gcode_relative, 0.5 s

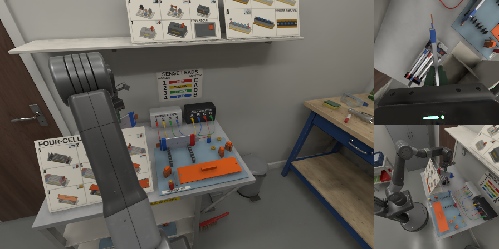R 679 24 238, 0 -1 -100, -83 -55 0, 10. Base. Camera -85 -32 711, 75 -30 -58, -37 -93 0

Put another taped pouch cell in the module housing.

G91 G1 X7.9 Y78.8 Z-43.3 A0.0 B0.0 C-33.3 S0.0
